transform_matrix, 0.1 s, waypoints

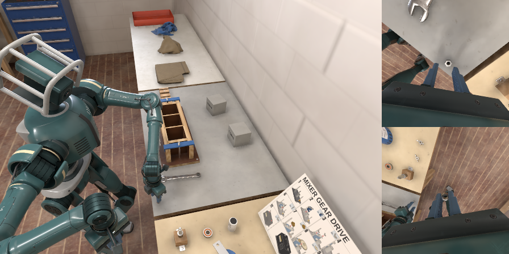R 377 -398 294, 1 0 -100, -57 -82 0, 16. L 408 -77 43, -1 0 -100, 76 -65 -1, 34. Base. Camera 639 -679 1065, -8 73 -68, 99 12 1
right matrix: 0.823 -0.568 0.006 0.377 -0.568 -0.823 0.000 -0.398 0.005 -0.003 -1.000 0.294; gripper: 0.016
left matrix: 0.648 0.762 -0.012 0.408 0.762 -0.648 -0.005 -0.077 -0.012 -0.006 -1.000 0.043; gripper: 0.034
base: 0.000 0.000 0.000

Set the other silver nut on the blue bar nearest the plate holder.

right matrix: 0.827 -0.562 0.004 0.377 -0.562 -0.827 0.003 -0.397 0.001 -0.005 -1.000 0.294; gripper: 0.000
left matrix: 0.820 0.573 -0.007 0.416 0.573 -0.820 -0.002 -0.078 -0.007 -0.003 -1.000 0.025
base: -0.001 0.000 -0.001
